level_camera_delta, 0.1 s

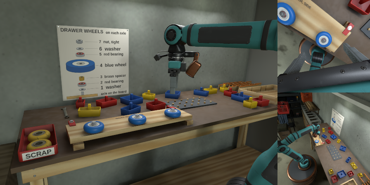R 158 177 814, 0 100 0, 27 0 96, 110. Base. Camera 345, 0 24 97, 100 -1 0

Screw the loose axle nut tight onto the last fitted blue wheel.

done
